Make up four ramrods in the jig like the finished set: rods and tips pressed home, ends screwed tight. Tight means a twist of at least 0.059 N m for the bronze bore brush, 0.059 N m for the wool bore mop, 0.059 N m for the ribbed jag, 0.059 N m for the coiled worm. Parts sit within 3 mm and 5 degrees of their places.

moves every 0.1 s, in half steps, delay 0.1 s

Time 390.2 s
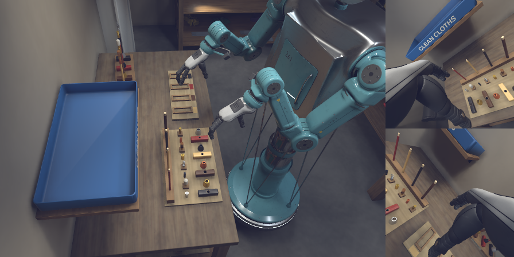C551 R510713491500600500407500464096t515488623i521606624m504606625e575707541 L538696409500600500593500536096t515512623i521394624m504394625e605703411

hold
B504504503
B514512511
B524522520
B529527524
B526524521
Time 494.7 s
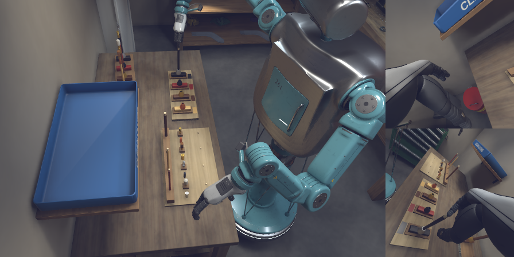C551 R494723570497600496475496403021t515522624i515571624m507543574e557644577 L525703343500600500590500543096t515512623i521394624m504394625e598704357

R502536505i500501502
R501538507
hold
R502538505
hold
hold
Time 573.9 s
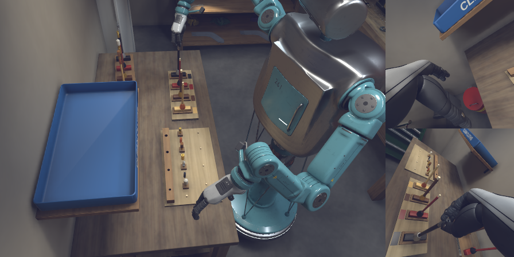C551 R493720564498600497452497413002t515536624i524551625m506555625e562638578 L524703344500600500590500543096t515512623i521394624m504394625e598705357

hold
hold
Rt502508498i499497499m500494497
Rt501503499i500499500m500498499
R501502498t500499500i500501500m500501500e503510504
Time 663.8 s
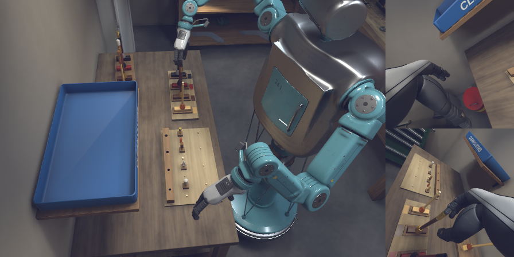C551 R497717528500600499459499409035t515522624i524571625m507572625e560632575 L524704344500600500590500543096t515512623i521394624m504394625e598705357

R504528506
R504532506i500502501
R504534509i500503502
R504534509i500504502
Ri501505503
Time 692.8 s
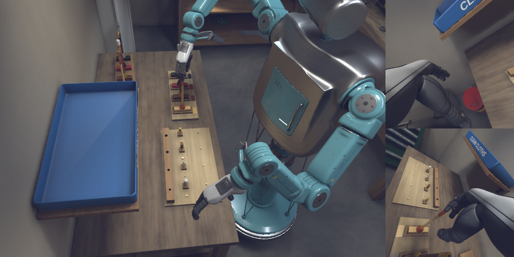C551 R500717506500600499455499411039t515521624i526579626m507572625e553633573 L524703344501600500590500543096t515512623i521394624m504394625e598705357

R499498502i498497500
R499494502i499497500
R500488500i500497499
R500482500i500497499
R500484500
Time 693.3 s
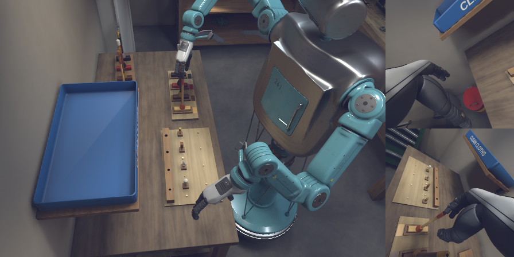C551 R500716507500600500455500411037t515521624i523574626m507572625e553632572 L524703344501600500590500543096t515512623i521394624m504394625e598705357

hold
hold
hold
hold
Re503510504
Re505518507
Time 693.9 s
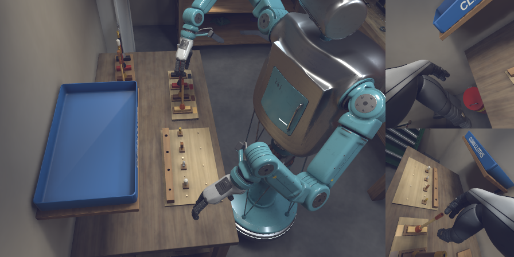C551 R500714507500600500455500411036t515521624i523572625m507572625e554631573 L524703344501600500590500543096t515512623i521394624m504394625e598705357

R499496493
R500484478500502500500
R501482453e483520498
R501496422500502500500e462568496
R499512403500504500500
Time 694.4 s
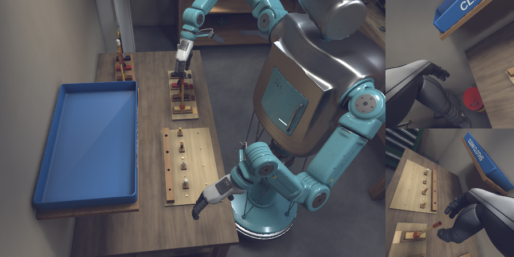C551 R500711500500600501454501411036t515521624i523572625m507572625e553635573 L524703344501600500590500543096t515512623i521394624m504394625e598705357

R496522402500508500500e446680473
R495526403499510502500e452682449
R499534399499508502500e453656425
R503544401500506500500
R504552403500506500500
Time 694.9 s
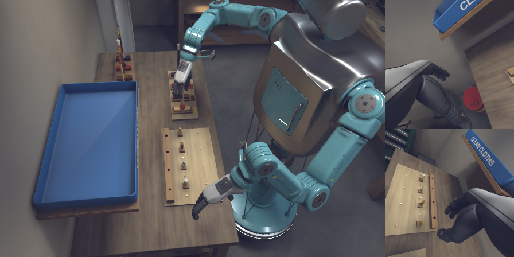C551 R500719473501600500448501415036t515521624i523572625m507572625e539676563 L524703344501600500590500543096t515512623i521394624m504394625e598705357

R506556407499506502500
R507558410499506502500
R506560411499506502500
R505560411499506502500
R505560411500506500500
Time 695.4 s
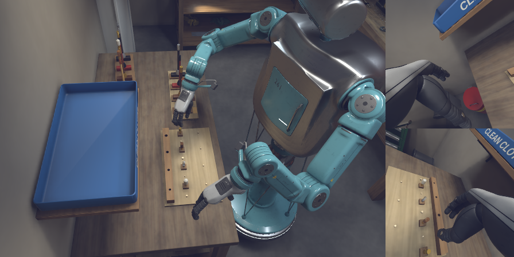C551 R501734448501600500443500418036t515521624i523572625m507572625e533699539 L524703344501600500590500543096t515512623i521394624m504394625e598705357

R505560411500506500500
R506560411499506502500
R506558413499506502500
R503556423
R502550447500502500500
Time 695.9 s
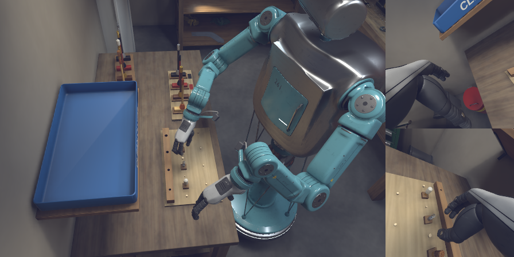C551 R502750424501600500439501421036t515521624i523572625m507572625e535710516 L524703344501600500590500543096t515512623i521394624m504394625e598705357

R502540474499502502500
R502522492
hold
hold
R498520499t500501500i500499500
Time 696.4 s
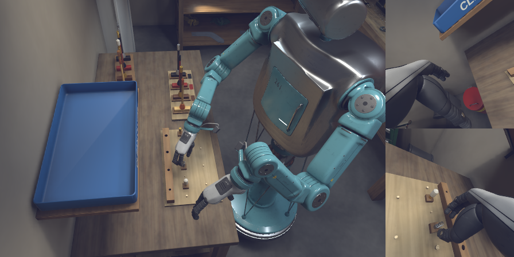C551 R503756419500600500438500422036t515521624i523572625m507572625e537712508 L524703344501600500590500543096t515512623i521394624m504394625e598705357

R498540499t500505500i500495500m500496500
R500546500
R502540501t500505500i500495500m500496500
R502528501t500505500i500495500m500496500
R500516500t500505500i500495500m500496500
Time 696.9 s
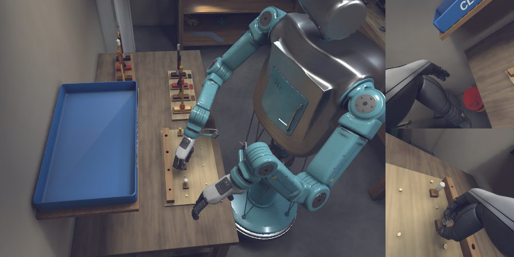C551 R502766419500600500438500422026t515526624i523566625m507568625e540714507 L524704344501600500590500543096t515512623i521394624m504394625e598705357

Rt500505500i500495500m500496500
Rt500504500i500495500m500496500
Rt500505500i500495500m500496500
Rt500505500i500494500m500496500
Rt500505500i500494500m500495500
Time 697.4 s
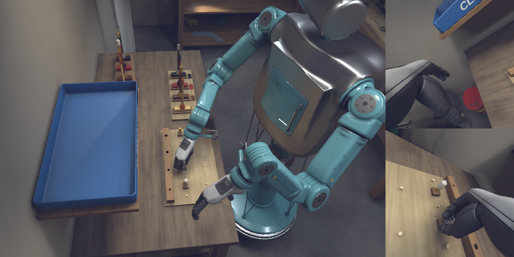C551 R502767419500600500438500422011t515534625i523559626m507561625e540715507 L524704344501600500590500543096t515512623i521394624m504394625e598705357

Rt500505500i500494500m500495500
Rt500503500i500494499m500495500
Rt500500499i500499499m500498500
Rt501505498i499497499m500499499
Rt501510497i499497499m499498498
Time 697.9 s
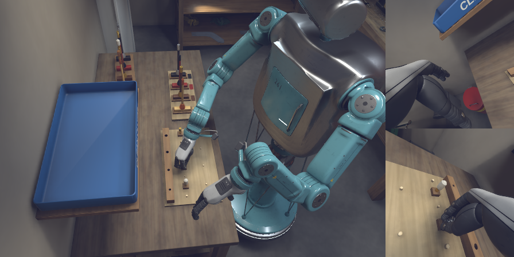C551 R502767419500600500438500422004t515536625i524553625m507557626e540715507 L524704344501600500590500543096t515512623i521394624m504394625e598705357

Rt501513496i499495498m499496498
hold
R500496500t501510497i499495498m500495498
R500490500
R498482499
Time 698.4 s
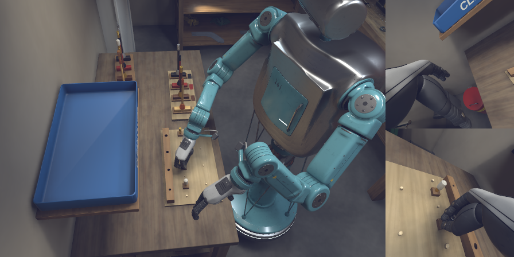C551 R502766419500600500438500422001t515539624i524552625m506557625e540715507 L524704344501600500590500543096t515512623i521394624m504394625e598705357

R500478500m500494497
R500478500
R500480500
hold
R500496500t500506498i499497499m500496498
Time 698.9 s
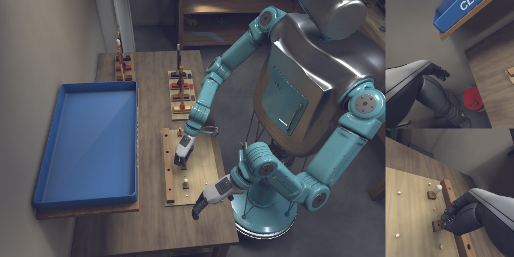C551 R502761419500600500438500422001t515539624i524552625m506557625e539714508 L524704344501600500590500543096t515512623i521394624m504394625e598705357

hold
hold
R501474507500498500500
R499446520500496500500
R496432547500488500500
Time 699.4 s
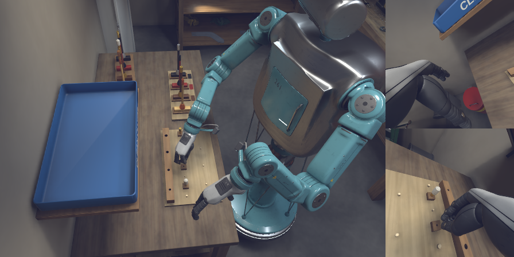C551 R502757420500600500439500421001t515538624i524552625m507557625e538713509 L524704344501600500590499543096t515512623i521394624m504394625e598705357

R495430572501480498500
R495430585501478498500t501508498m499495498e470452590
R495430589501476498500t501509497m499494498e476446593
R495430589501476498500t501510497i499496499e484442590
R496430588501476498500m500494497
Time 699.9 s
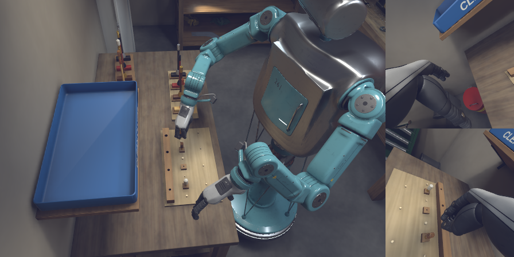C551 R501739440500600500454500411001t515539624i524552625m506557625e532703528 L524704344501600500590500543096t515512623i521394624m504394625e598705357

R494430589500476500500
R494430589500476500500
R494430589501476498500
R494430589501476498500
R494434591501476498500
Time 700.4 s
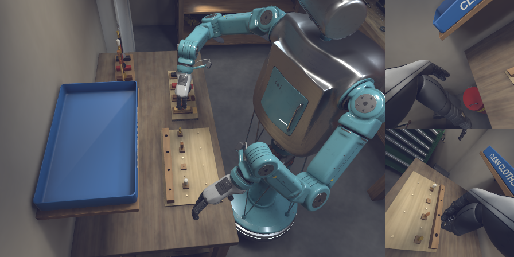C551 R500720464500600500475500403000t515539624i524552626m506557625e532686550 L524704344501600500590500543096t515512623i521394624m504394625e598705357

R494442596501476498500
R492456601499476497500
R490468605498476499500
R490482600500478500500
R491492594500480500500
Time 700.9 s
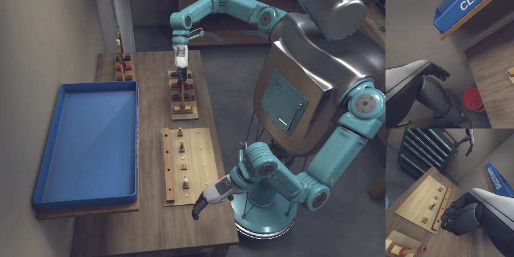C551 R498707490500600500497500400000t515539624i524552625m506557625e541665567 L524704344501600500590500543096t515512623i521394624m504394625e598705357

R493498590501480498500t501508498
R491500589503480499500t501506498i499497499m500495498
R493502590502480501500
R492502592500480500500i499498499
R492502592500480500500
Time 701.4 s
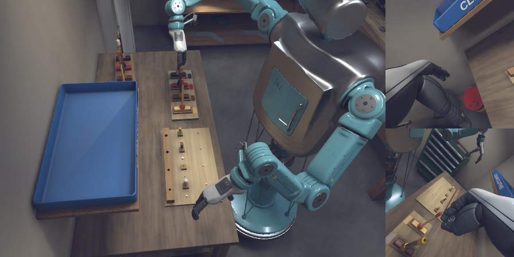C551 R496707514500600500515500401001t515538624i524551625m507557625e548645573 L524704344501600500590500543096t515512623i521394624m504394625e598705357

R493502590500480500500
R493502590502480501500t502509497i499497498
R493500590503482499500t502510497m499494497
R493502590503482499500i499496499
R493502590500480500500
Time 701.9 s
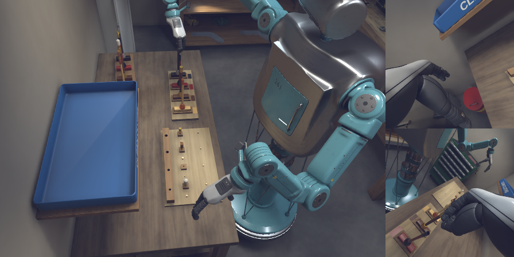C551 R494707539500600500531500405001t515539624i524552625m506557625e550643573 L524704344501600500590500543096t515512623i521394624m504394625e598705357

R492502592502480501500
R491502589503480499500t501510497i498495498m500495498
R492502574503484499500
R495504554503488499500
R497502528
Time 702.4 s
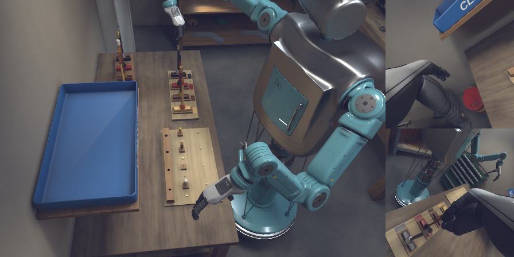C551 R492707561500600499547500411000t514539624i523551625m506557625e546652572 L524704344501600500590500543096t515512623i521394624m504394625e598705357

R498502508
hold
R500500500
R500502500
R501514503501500503500
R503526504500500504500
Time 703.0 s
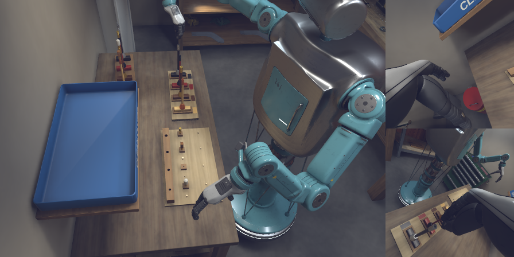C551 R492708564500600501548500412000t514539624i523551625m506557625e545655571 L524704344501600500590500543096t515512623i521394624m504394625e598705357

R503530504501500503500
R501526503
R500520500
R500514500
R500508500
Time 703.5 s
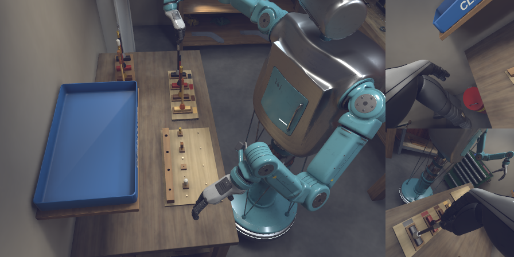C551 R492714564498600501548502412000t514539624i523551625m506557625e545655572 L524704344501600500590500543096t515512623i521394624m504394625e598705357

R500506500
R500506500
R500506500
R500504500
R500504500
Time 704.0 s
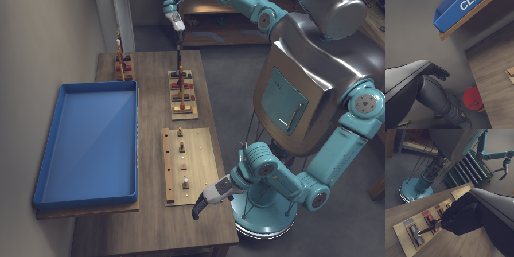C551 R493716564498600501548502412000t514539624i523551625m506557625e545656571 L524704344501600500590500543096t515512623i521394624m504394625e598705357

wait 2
R500502500
R500504500
R500506500t503510497
R500506500500504500500
R500506500500526500500
R500506500500550500500
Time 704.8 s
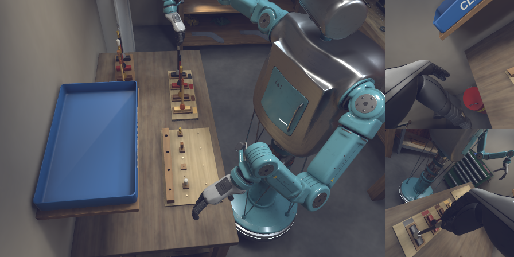C551 R493717564498600501547502412000t514539624i523551625m506557625e545656571 L524704344501600500590500543096t515512623i521394624m504394625e598705357

R500504500500574500500
R502504501502592501500e546412512
R502504501502602501500e565432517
R502506501500604500500e575456520
R502506501498604499500e576470518
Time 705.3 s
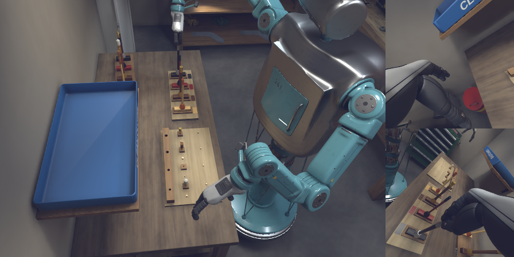C551 R493717564499600503481503402000t514539624i523551625m506557625e555636575 L524704344501600500590499543096t515512623i521394624m504394625e598705357

R503506499498600499500e570474513
R501506498499586502500i500497499m500494498e551476505
R501504498499566502500e530476499
R501504498500538500500
hold
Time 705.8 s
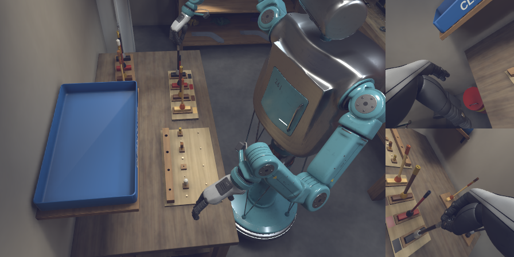C551 R493717564500600503415502447000t515539624i524551625m506557625e570629577 L524703344501600500590500543096t515512623i521394624m504394625e598705357

hold
hold
hold
Re508516506
Re514526512
Re514526512
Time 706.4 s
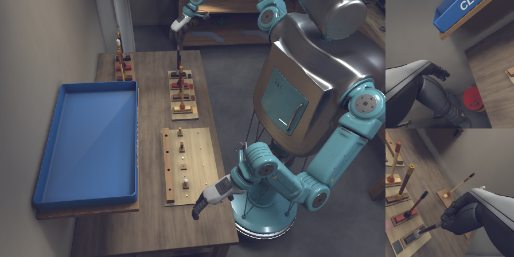C551 R493717564501600503412502452000t515540624i524551625m507557625e572630578 L524704344501600500590499543096t515512623i521394624m504394625e598705357

Rt504510497m499494497e513524509
Re513528509
Rt503507498i499498499m500495498e513528509
R500502500t501502500i500499500m500499500
R502500501t499499500i500501500m501501501
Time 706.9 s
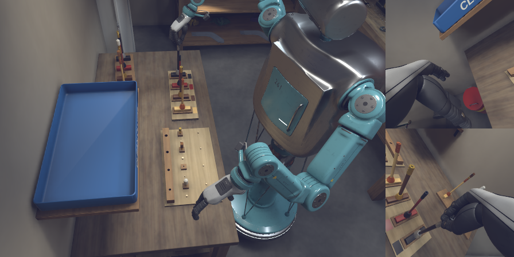C551 R493717563501600503412502452000t515540624i524551625m506556625e575635580 L524704344501600500590500543096t515512623i521394624m504394625e598705357

R500500500t500499500i500501500m500502500
R500500500t500498500i500502500m500502500
Rt500498500i500503500m500503500
R500498500t500494500i500508500m500506500
R500496500t500489500i501516500m500513500
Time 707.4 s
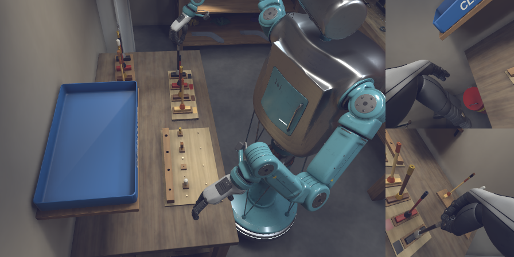C551 R493717564501600503412502452004t515537625i525553625m506559625e576635580 L524704344501600500590500543096t515512623i521394624m504394625e598705357

R500490500t500486500i499520499m500518499
R500468500i499520498m500516499
R500450496i498510499m500507499
R503450472i500500501m500497501
R505462442498498499500i500495502m500493501
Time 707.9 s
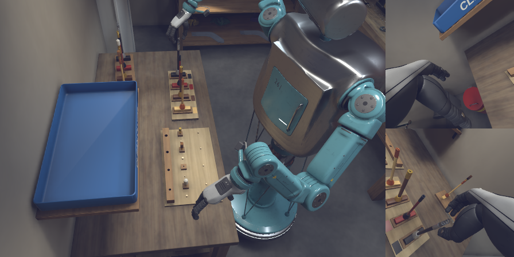C551 R493711563501600503412502452041t515523625i524578624m506579625e578633579 L524703344501600500590500543096t515512623i521394624m504394625e598705357

R505484415498496499500i500495501
R507504401500494500500i500497500
R507514396499494502500
R508516394497494501500
R509516393498494499500
